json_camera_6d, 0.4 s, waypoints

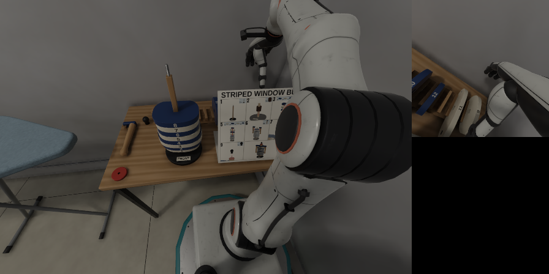R 232 -291 650, 15 64 76, -4 -76 65, 136, tips 21 -40 161, 30 172 160, 6 173 161, -18 173 156, -41 168 129. Base. Camera 538, 0 -64 -76
{"arm": {"position": [0.232, -0.291, 0.650], "rotation": [-0.988, 0.128, 0.084, -0.044, -0.761, 0.647], "gripper": 0.136, "thumb": [0.021, -0.040, 0.161], "index": [0.030, 0.172, 0.160], "middle": [0.006, 0.173, 0.161], "ring": [-0.018, 0.173, 0.156], "little": [-0.041, 0.168, 0.129]}, "base": [0.000, 0.000, 0.000]}

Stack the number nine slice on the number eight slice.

{"arm": {"position": [0.314, -0.246, 0.696], "rotation": [-0.950, 0.311, 0.006, -0.220, -0.685, 0.695], "gripper": 0.136, "thumb": [0.021, -0.040, 0.161], "index": [0.030, 0.172, 0.160], "middle": [0.006, 0.173, 0.161], "ring": [-0.018, 0.174, 0.156], "little": [-0.041, 0.169, 0.129]}, "base": [0.000, 0.000, 0.000]}
